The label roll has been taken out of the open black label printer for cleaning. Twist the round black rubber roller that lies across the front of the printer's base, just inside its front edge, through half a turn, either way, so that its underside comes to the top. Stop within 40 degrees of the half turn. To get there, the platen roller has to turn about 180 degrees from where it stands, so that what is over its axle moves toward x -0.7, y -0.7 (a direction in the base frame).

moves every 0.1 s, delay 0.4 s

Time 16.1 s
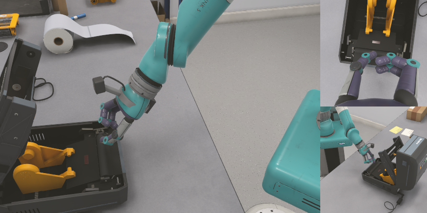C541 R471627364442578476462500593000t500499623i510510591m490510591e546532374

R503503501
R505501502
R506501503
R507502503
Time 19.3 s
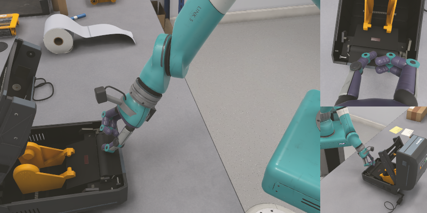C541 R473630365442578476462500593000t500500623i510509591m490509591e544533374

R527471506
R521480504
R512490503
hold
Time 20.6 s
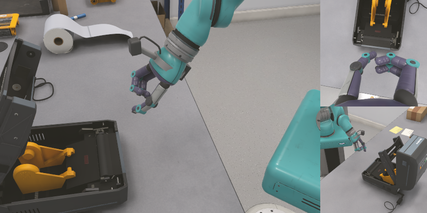C541 R489608368443579476462500593000t500499623i510510592m490510592e567517374

Rt500489496i500512498m500512498
hold
hold
hold
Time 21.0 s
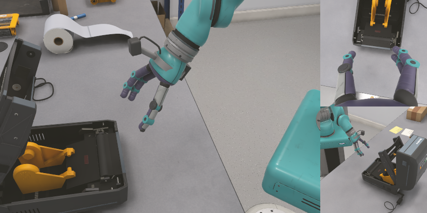C541 R489608368443579476462500593089t500447626i510551625m490551625e567517374

hold
hold
hold
hold
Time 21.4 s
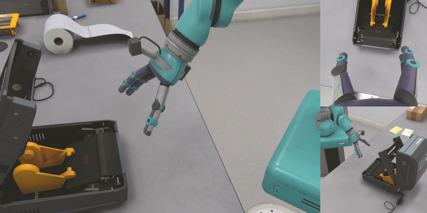C541 R489608368443579476462500593106t500437622i510562623m490562623e567517374

hold
hold
hold
hold
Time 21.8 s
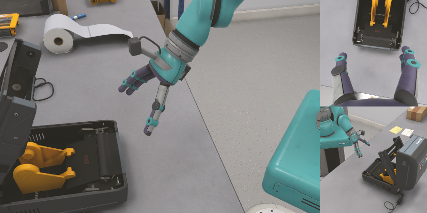C541 R489608368443579476462500593106t500436622i510562623m490562623e567517374

hold
hold
hold
hold
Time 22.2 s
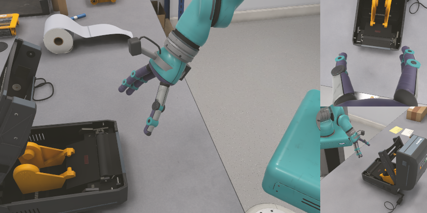C541 R489608368443579476462500593106t500436622i510562623m490562623e567517374

done
